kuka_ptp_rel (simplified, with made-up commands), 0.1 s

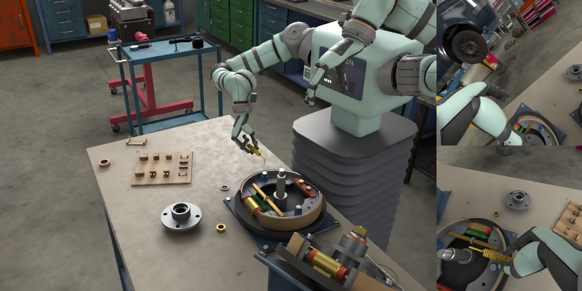R joints 53 43 -48 119 94 -100 139, 395 -31 175, -34 61 -71, 80 -21 -57, 0, tips 13 31 104, 15 50 106, 6 38 52. L joints 100 87 -55 110 127 -110 83, 444 280 479, 0 1 -100, -100 0 0, 81, tips 13 10 103, 18 -89 104, 3 -90 105. Torso joints 317. Base. Camera 1031 804 814, -45 -73 -51, -84 54 -3

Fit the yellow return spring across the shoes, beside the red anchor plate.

R: PTP_REL {A1 2.18, A2 -2.88, A3 -2.24, A4 0.19, A5 -0.73, A6 -0.77, A7 3.05}
R: GRIP(0.0)
R: SET_index({index_x 0.3, index_y -0.9, index_z 0.0})
